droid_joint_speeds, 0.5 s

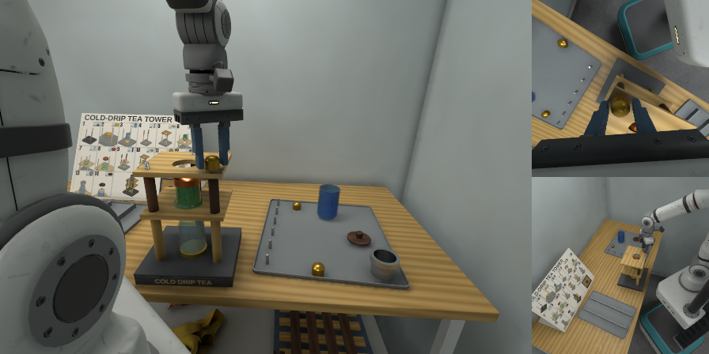R joints -30 -1 130 0 51 136, 357 172 258, 0 0 -100, -96 28 0, 36. Torso joints 496. Base. Camera 67 -223 414, 69 62 -37, 67 -74 2

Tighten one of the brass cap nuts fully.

[0.00, -0.01, 0.01, 0.00, -0.01, -2.08, 0.68, 0.000, 0.000, 0.000, 0.000]
